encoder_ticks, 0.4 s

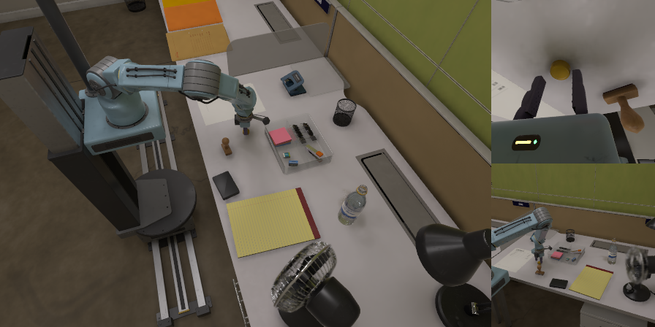R joints 46 70 44 111 -96 47 -122, 514 -110 29, 1 0 -100, -28 -96 -1, 45. Torso joints 590. Base. Camera 291 -945 1000, 15 56 -81, 96 -29 -3
2567,2846,2544,3307,956,2580,661,45,590,0,0,2048

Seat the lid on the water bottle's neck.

2555,2865,2530,3297,938,2569,680,45,590,0,0,2048
